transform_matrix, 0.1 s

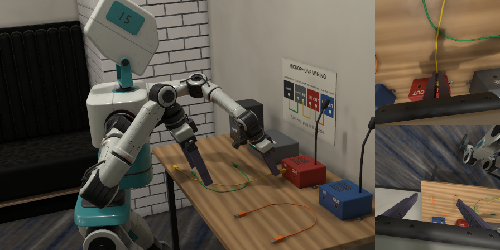R 276 -440 1052, 34 6 -94, -17 99 0, 128. L 620 -5 823, 42 9 -90, -21 98 0, 7. Base. Camera 148 -1707 1609, 8 95 -31, 99 -10 -7
right matrix: -0.925 -0.171 0.340 0.276 -0.160 0.985 0.060 -0.440 -0.345 0.001 -0.938 1.052; gripper: 0.128
left matrix: -0.883 -0.215 0.418 0.620 -0.196 0.977 0.088 -0.005 -0.428 -0.005 -0.904 0.823; gripper: 0.007
base: 0.000 0.000 0.000

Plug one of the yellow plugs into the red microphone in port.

right matrix: -0.924 -0.171 0.341 0.276 -0.160 0.985 0.060 -0.440 -0.346 0.001 -0.938 1.052
left matrix: -0.883 -0.214 0.418 0.620 -0.196 0.977 0.087 -0.005 -0.427 -0.005 -0.904 0.823; gripper: 0.034
